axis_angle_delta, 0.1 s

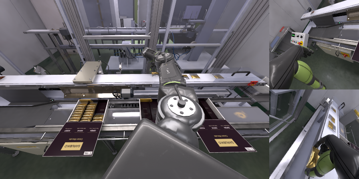R 307 -776 135, 0 -1 -100, -82 -57 0, 47, tips 14 3 124, 15 87 125, 6 43 74, -10 40 66, -21 39 60. L 450 253 360, 0 0 -100, -100 0 0, 96, tips 15 12 123, 21 -106 124, 4 -106 125, -13 -107 122, -28 -104 102. Base. Head -56 45. Camera 67 -68 625, 40 -59 -71, -83 -56 0

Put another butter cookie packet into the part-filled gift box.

right position: -0.1 0.0 0.0; rotation: -0.45 0.89 -0.02 0.4; gripper: 3.2; thumb: 0.1 0.4 0.0; index: 0.1 -0.6 0.0; middle: 0.0 0.0 -0.2; ring: 0.0 0.0 -0.2; little: 0.0 0.0 -0.2
left position: 0.0 0.0 0.0
base: 0.0 0.0 0.0
head: 0.2 0.0
